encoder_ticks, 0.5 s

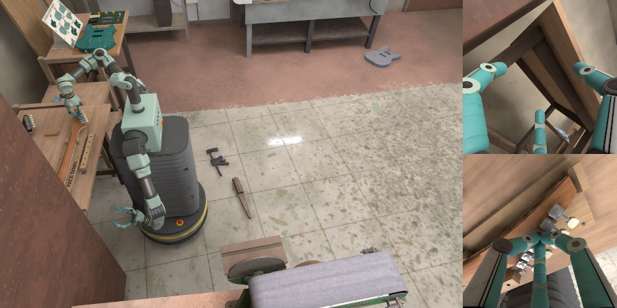R joints 122 46 -121 103 -99 94 -5, 481 -269 922, 1 0 -100, -90 -44 -1, 3, tips 0 -10 147, 9 4 146, -8 4 145. L joints -14 34 -59 62 -72 -139 26, 224 321 630, 82 -1 57, -57 -6 82, 104, tips 0 60 146, 52 -30 147, -52 -30 147. Torso joints 244. Base. Camera -399 1419 2339, -4 -66 -75, -100 9 -3
3436,2567,669,3222,927,3113,1993,3,0,-10,147,9,4,146,-8,4,145,1884,2437,1372,2756,1225,471,2347,104,0,60,146,52,-30,147,-52,-30,147,244,0,0,2048

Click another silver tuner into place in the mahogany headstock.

3423,2567,666,3220,926,3104,1994,8,0,-10,147,6,9,150,-14,7,151,1885,2440,1369,2761,1225,475,2341,104,0,60,146,52,-30,147,-52,-30,147,243,0,0,2048
